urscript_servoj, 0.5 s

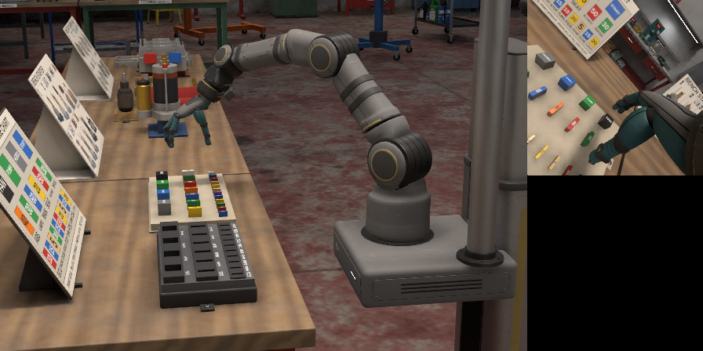R joints 51 34 0 70 34 56 -66, 473 -362 109, 0 0 -100, 100 1 0, 76, tips 13 -6 104, 20 81 106, 5 84 105. Torso joints 444. Base. Camera 534 1672 628, -11 -95 -29, -99 12 -1
servoj([0.8851, 0.6013, 0.0026, 1.2192, 0.5986, 0.9709, -1.1499])
rq_move(16)
set_thumb([0.013, -0.006, 0.104])
set_index([0.020, 0.081, 0.106])
set_middle([0.005, 0.084, 0.105])
set_torso([0.444])
set_base([0.000, 0.000, 0.0000])

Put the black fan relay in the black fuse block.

servoj([0.8272, 0.8889, -0.0099, 0.8568, 0.5654, 1.0079, -1.0541])
rq_move(90)
set_thumb([0.013, 0.006, 0.105])
set_index([0.021, 0.072, 0.106])
set_middle([0.005, 0.072, 0.105])
set_base([0.000, 0.000, -0.0005])
